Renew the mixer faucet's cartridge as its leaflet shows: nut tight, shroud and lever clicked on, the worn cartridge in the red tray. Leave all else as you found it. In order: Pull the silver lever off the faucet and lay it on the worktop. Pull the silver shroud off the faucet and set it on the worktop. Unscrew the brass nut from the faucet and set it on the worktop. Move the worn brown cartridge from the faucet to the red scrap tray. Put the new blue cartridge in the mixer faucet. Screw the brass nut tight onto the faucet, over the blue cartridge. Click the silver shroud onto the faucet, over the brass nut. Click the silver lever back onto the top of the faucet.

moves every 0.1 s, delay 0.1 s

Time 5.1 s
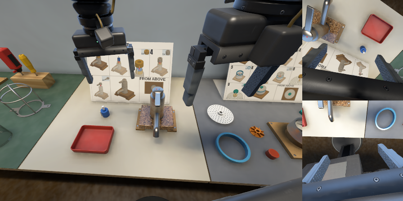C545 R526542292500600500598500519110e593478291 L467558328500600500402500480110e432472268

hold
R500497500 L500497500
R500490500e500491500 L500490500e500491500
R500481500e500482500 L500481500e500482500
R500475499e500475499 L500474500e500475500
R500474499e500475499 L500474499e500475499
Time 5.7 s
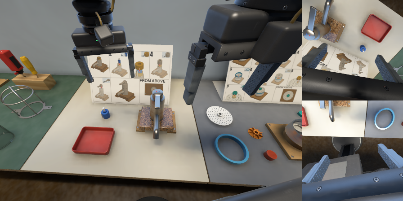C545 R526541292500600500598500519110e593479291 L467557328500600500402500480110e432473268

R500477500e500476500 L500477500e500476500
R500485500e500482503 L500485500e500482502
hold
hold
hold
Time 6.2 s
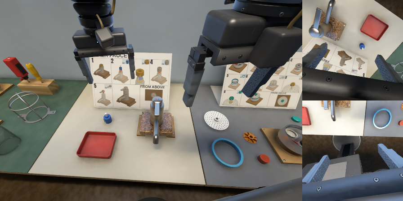C545 R527543292500600500598500520110e593478291 L467558328500600500402500480110e432472268

hold
hold
hold
B495500491
B487500475
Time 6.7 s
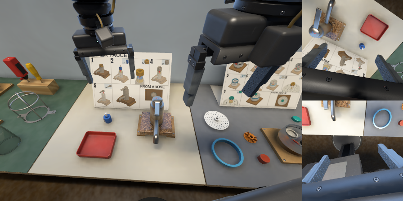C545 R527542292500600500598500519110e593478291 L467558328500600500402500480110e432472268

B477501455
B470502442
R504498495 L504497495 B467502437
L503498497 B468502442
B473501451
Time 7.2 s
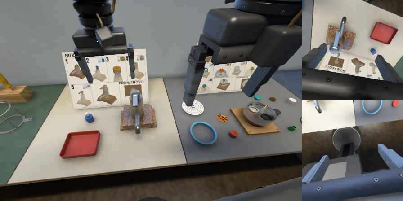C544 R526542292499600500598501519110e592478292 L467558328500600500402500481110e431472269

B482501467
L496502503 B492500485
R497501504 L496502503
hold
hold
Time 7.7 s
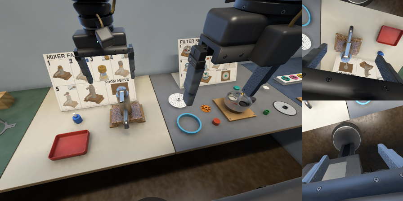C545 R526542292500600500598500519110e593478291 L467558328500600500402500480110e432472268

hold
hold
hold
hold
hold
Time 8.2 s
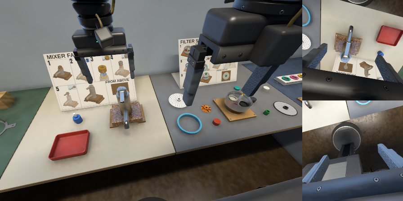C545 R526542292500600500598500519110e593478291 L467558328500600500402500480110e432472268

hold
hold
hold
L500506508500496500470
L500513518500492500500
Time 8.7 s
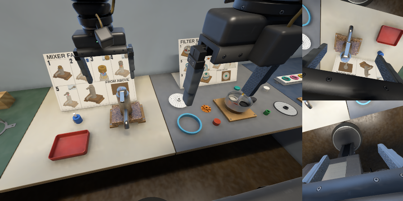C545 R526542292500600500598500519110e593478291 L467558329500600500402500479110e432472269

L499519526500486500500
L500520528500483500500
L500520528500481500500
L499519527501480500500
L499519527501480500500
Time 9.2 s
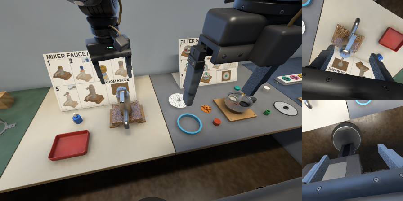C545 R526542292500600500598500519110e593478291 L467568341500600499412500453080e435481281

L499519527501481500500
L500519526500484500500
L500517523500488500500e504522522
L500511514e501515515
L500504506501498500500e499507507
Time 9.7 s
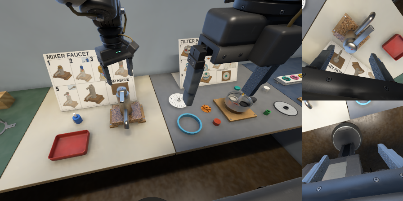C545 R526542292500600500598500519110e593478291 L467575352500600499425500434080e437489290

hold
hold
L500500499500500500500
L500501500500495500486
L499503501500487500500
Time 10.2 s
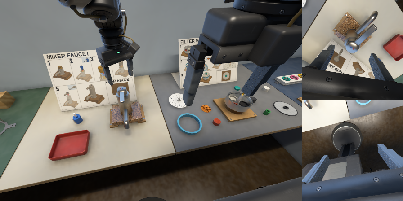C545 R526542292500600500598500519110e593478291 L467576353500600500426500432080e437491292

L498505501500476500500e493509509
L498506501500466500500e491513512
L498507501500459500500
L498507502500456500500
L498506501500455500500
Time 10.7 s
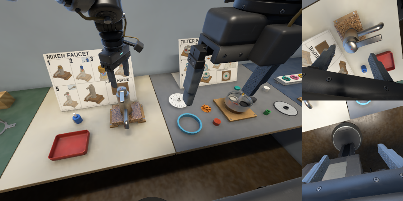C545 R526542292500600500598500519110e593478291 L466578353500600500466500406069e434495295

L498505501500455500500
L498505501500454500500
L498506501500454500500
L498506501500454500500
L498506501500455500500
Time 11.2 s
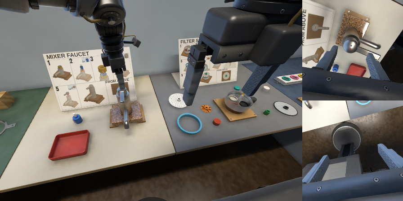C545 R526542292500600500598500519110e593478291 L465581354500600500540500408066e430500300

L498506501500455500500e495509506
L498507501500454500500e496509506
L498510501500459500500e496508505
L499515501500469500500
L499520500500480500500
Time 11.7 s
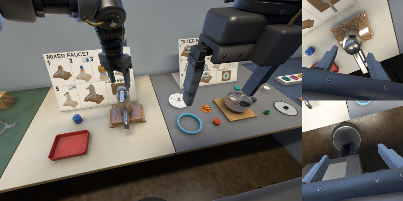C545 R526542292500600500598500519110e593478291 L464585355500600500590500457066e428505303

L500524500
L500520500500497500464
L500511500
hold
hold
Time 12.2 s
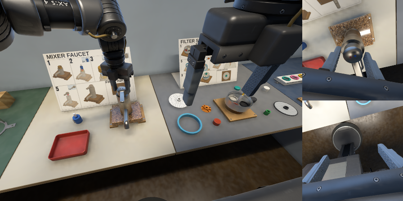C545 R526542292500600500598500519110e593478291 L464593355500600500595500469045e426511306

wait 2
L500495500
L500488500
L499478499
L499465497e505475486
L495468488e496473484
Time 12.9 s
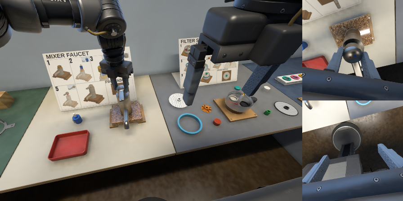C545 R526542292500600500598500519110e593478290 L464590354500600499595500469041e426509305

L490485475e479480486
L483509464
L480527460
L479538459
L481543460
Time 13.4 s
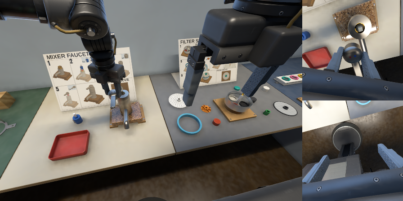C545 R526542292500600500598500520110e593478291 L458590341500600500595500469041e415503300

L483545462
L485548465
L487552471
L488555477
L491555483
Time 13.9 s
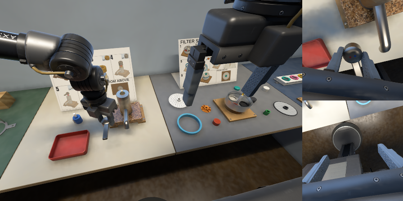C545 R526542292500600500598500519110e593478291 L450613325500600500595500469041e399515303

L494552488
L498542494
L500531497
L500518500
hold
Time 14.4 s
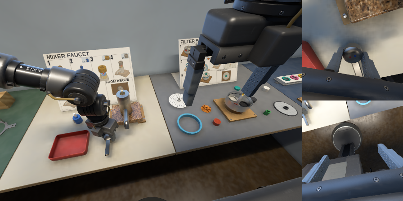C545 R526542292500600500598500519110e593478291 L448634321500600500595500469041e397532308

hold
hold
L500500500500500500516
hold
hold
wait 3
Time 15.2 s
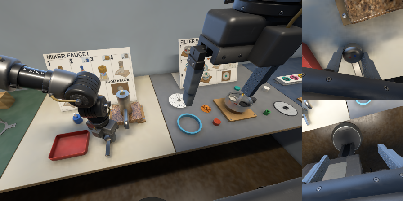C545 R526542292500600500598500519110e593478291 L448635321500600500595500469048e397534309

hold
hold
L500493499
L500481499
L501465502500500500525
L503452506500501500500
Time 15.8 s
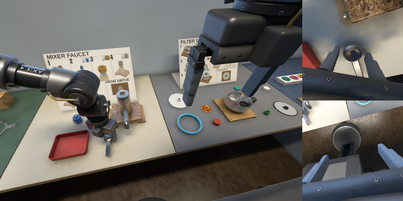C545 R526542292500600500598500519110e593478291 L448633321500600500595500469057e397532308

L507445513e506459487
L510445521500502500500
L515449530500502500500
L518455537500503500500
L520460543
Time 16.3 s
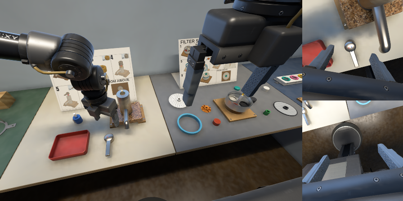C545 R526542292500600500598500519110e593478291 L451608328500600500594500466082e400515303

L522465546500502500500
L521472546500502501500
L521480544
L516497535500501500500
L510519521501501500500
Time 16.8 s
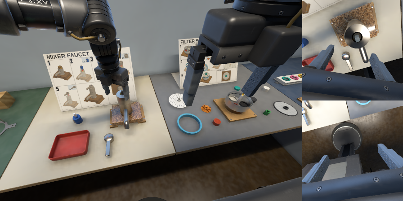C545 R526542292500600500598500519110e593478291 L462592351500600499593500463082e424510305

L503534509
L499536502
L498526500
L500514499
hold
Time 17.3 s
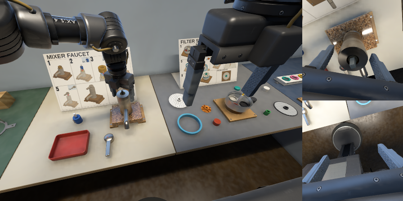C545 R526542292500600500598500519110e593478291 L464605355500600500593500462082e425517309

hold
hold
L499499500500500500465
hold
hold
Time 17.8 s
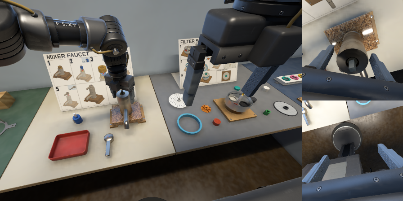C545 R526542292500600500598500519110e593478291 L464606355500600500593500462082e424518310

hold
hold
hold
L500499500
L500493500
L500485500
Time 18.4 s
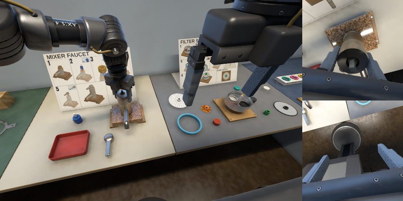C545 R526542292500600500598500519110e593478291 L464605355499600500593501462057e424518309

L500473500
L500467499
L501458499500501500500e508473486
L502453498500502500500
L508462491500504500500
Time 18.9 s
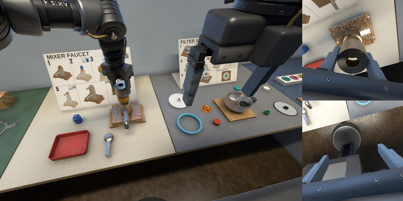C545 R526542292500600500598500519110e593478291 L464591355500600500592500462057e426510306

L517480482500506500500
L525503474499510500500
L530520470499514500500
L532532468499517500500
L531536469500518499500
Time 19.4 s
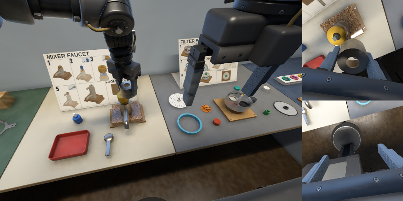C545 R526542292500600500598500519110e593478291 L474588344499600500585501448057e429504303

L530539470500519499500
L527541472500519499500
L525545474500519500500
L523547477500518500500
L519550481500517500500e520527511
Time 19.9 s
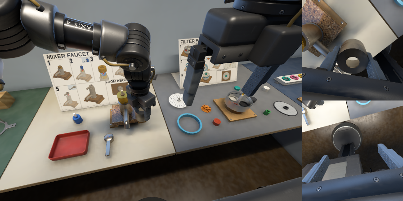C545 R526542292500600500598500519110e593478291 L487608331500600500565500424057e433513308

L515551485500515500500e518530511
L509549490500512500500e514530510
L505544494500509499500e510529509
L502534498500505499500
L500523499
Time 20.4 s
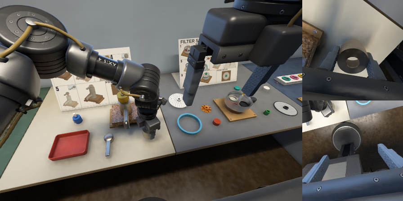C545 R526542292500600500598500519110e593478291 L493631325500600500548500412057e441527312

L499511500
hold
hold
L500501500500500500516
hold
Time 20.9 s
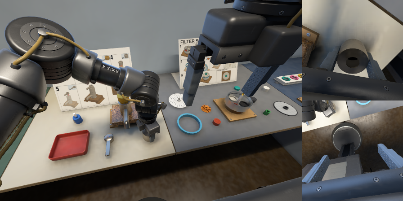C545 R526542292500600500598500519110e593478291 L493635325500600500547500412057e442531314

hold
hold
hold
hold
L500492500
L500481500
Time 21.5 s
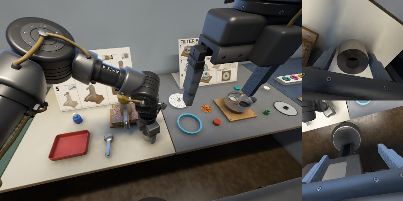C545 R526542292500600500598500519110e593478291 L493635325500600500547500412073e442531314

L499465501500502500503
L498452502500505500500
L494445506500510500500
L488447512500516500500
L482454518500519501500
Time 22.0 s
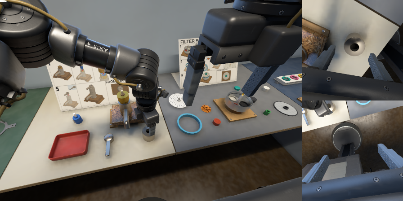C545 R526542292500600500598500519110e593478291 L491613328500600500536500407076e438515309

L479462522500520500500
L476469524499521500500
L474474525499521500500
L473477526500521501500
L472480528500521500500
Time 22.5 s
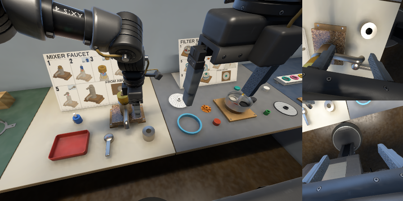C545 R526542292500600500598500519110e593478291 L481599338500600500506500400076e433506304

L470482531500521500500
L467484535500520500500
L469495532501517500500
L476511524501513500500
L485524514500509501500
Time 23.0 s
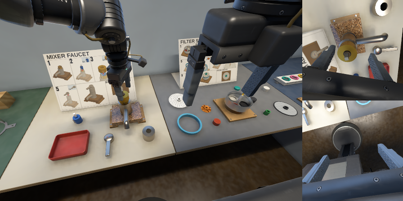C545 R526542292500600500598500519110e593478291 L467593352500600500474500403076e430503302

L494529506
L499524502
L501514500
hold
L500500499
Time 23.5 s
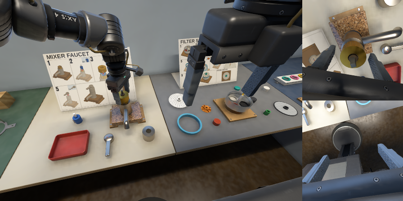C545 R526542292500600500598500519110e593478291 L464603355500600500469500405076e429509305

hold
L500500500500500500465
L500500500
hold
hold
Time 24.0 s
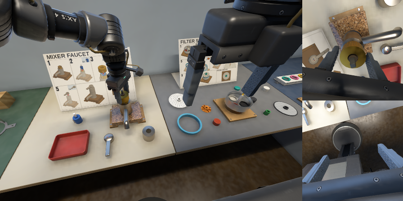C545 R526542292500600500598500519110e593478291 L464603355499600500469499405052e429509305

hold
hold
L500499500500496499500
L500499500501477500500
L500499500501456500500
L500499500501442500500
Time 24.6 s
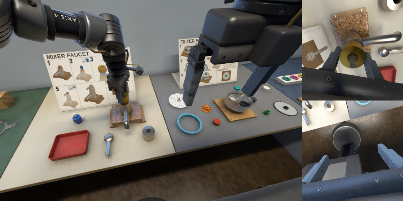C545 R526542292500600500598500519110e593478291 L464603355499600500486500401051e429510306

L500499500501439499500
L500499500501439499500
L500499500501439500500
L500499500501438500500
L500499500501438500500e496507503
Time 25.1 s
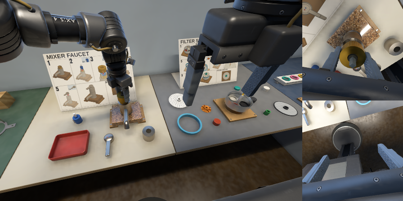C545 R526542292500600500598500519110e593478291 L464603355500600500576500435051e425516309

L500499500501439500500e497503501
L500499500501439500500e499500500
L500499500501438500500e499499499
L500499500501438500500e499500500
L500499500501438500500e500498499
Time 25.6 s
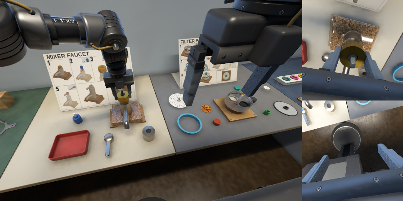C545 R526542292500600500598500519110e593478291 L464603355500600500591500541051e424518310

L500499500500439500500e501497499
L500499500500439500500e500499499
L500499500500439500500e500500500
L500499500500439500500e499501500
L500499500500438500500e500499500
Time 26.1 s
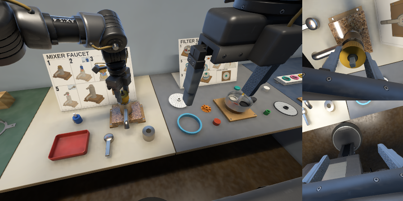C545 R526542292500600500598500519110e593478291 L464603355500600500524500597051e424518309

L500499500500438500500e500500500
L500499500500438500500e500500500
L500499500500438500500e500499499
L500499500500438500500e500500500
L500499500500439500500e500500500
